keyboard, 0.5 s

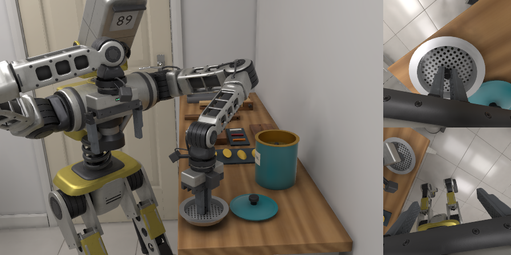R -186 351 838, 0 100 0, -72 0 -70, 110. L 13 567 873, 0 100 0, 71 0 70, 12. Base. Camera 603, -1 36 93, 100 3 0

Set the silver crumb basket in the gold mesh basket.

L> d23 r100 w19 q2 x5
